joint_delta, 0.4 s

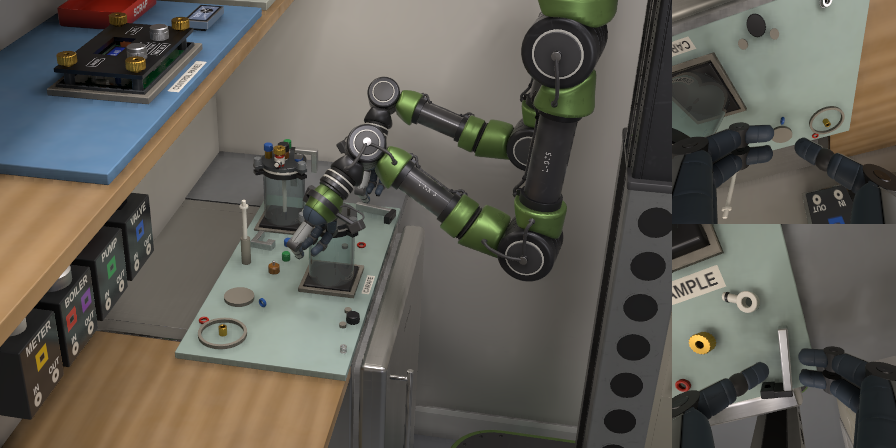R joints 8 -1 107 41 -100 103, 463 -205 50, 0 0 -100, -20 -98 0, 28, tips 0 -23 129, 12 22 130, -12 22 130. L joints -10 -3 122 -44 -89 -106, 513 231 150, 35 2 -94, 33 93 15, 20, tips 0 19 129, 12 -18 130, -12 -18 131. Torso joints 699. Base. Camera 124 1795 1117, 18 -85 -49, -98 -21 0

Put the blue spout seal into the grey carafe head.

Rt500500500i500500500m500500500 L536517436603645298499t500500500i500500500m500500500 B500500500
